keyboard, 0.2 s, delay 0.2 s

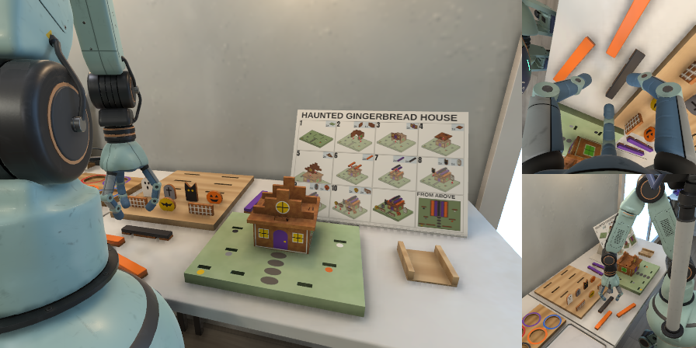R -297 281 570, 0 100 -7, 29 7 96, 57, tips 0 -37 146, 32 18 147, -32 18 146. Base. Camera 373, -1 34 94, 100 2 0

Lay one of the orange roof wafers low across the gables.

> a31 f15 w5 x1
